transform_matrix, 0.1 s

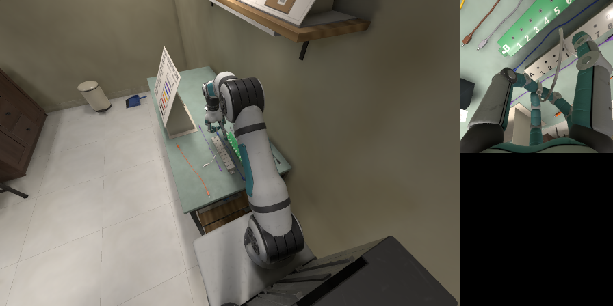R 691 -75 107, -3 -1 -100, 6 100 -2, 3, tips 0 -10 133, 89 -29 145, 7 10 133, -5 5 130, -89 -29 145. Base. Head -25 51. Camera 12 154 780, 57 -27 -78, -42 -91 0
matrix: -0.998 0.056 -0.029 0.691 0.056 0.998 -0.014 -0.075 0.028 -0.015 -0.999 0.107; gripper: 0.003; thumb: 0.000 -0.010 0.133; index: 0.089 -0.029 0.145; middle: 0.007 0.010 0.133; ring: -0.005 0.005 0.130; little: -0.089 -0.029 0.145
base: 0.000 0.000 0.000
head: -0.438 0.893

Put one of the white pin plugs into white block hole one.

matrix: -0.999 0.022 -0.031 0.689 0.023 1.000 -0.019 -0.075 0.031 -0.020 -0.999 0.078; gripper: 0.000; thumb: 0.000 -0.003 0.127; index: 0.089 -0.028 0.145; middle: 0.001 0.000 0.124; ring: -0.001 0.002 0.127; little: -0.090 -0.029 0.145
